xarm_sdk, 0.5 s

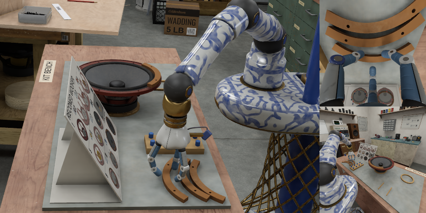R 447 457 41, 0 0 -100, 50 87 0, 47, tips 0 -31 146, 28 16 147, -27 16 146. Base. Camera 660 1609 796, -13 -89 -43, -99 11 7
arm.set_servo_cartesian([446.7, 456.7, 41.2, -179.8, -0.1, 150.0])
arm.set_gripper_position(283)
arm.move_thumb(0.0, -31.4, 146.4)
arm.move_index(27.6, 16.2, 146.5)
arm.move_middle(-27.2, 15.8, 146.3)
base.move(0.0, 0.0, 0.0)

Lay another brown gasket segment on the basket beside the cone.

arm.set_servo_cartesian([447.9, 456.9, 25.1, -180.3, -0.1, 150.0])
arm.set_gripper_position(268)
arm.move_thumb(0.0, -29.3, 146.4)
arm.move_index(25.7, 15.1, 146.4)
arm.move_middle(-25.1, 14.8, 146.3)
base.move(0.0, -0.1, 0.0)
